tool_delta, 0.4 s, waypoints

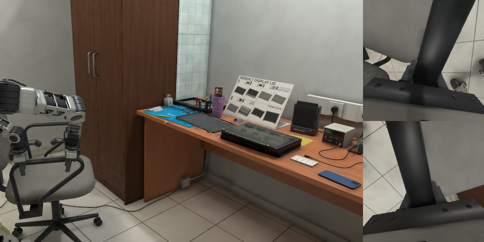R -550 698 1428, -27 95 15, -35 -25 90, 39. L -739 690 1356, -8 96 25, 38 26 -89, 39. Base. Camera 1320, 1 29 96, 100 -4 0

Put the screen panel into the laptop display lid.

R501503501500500499490 L499508499500500502491 B480498598
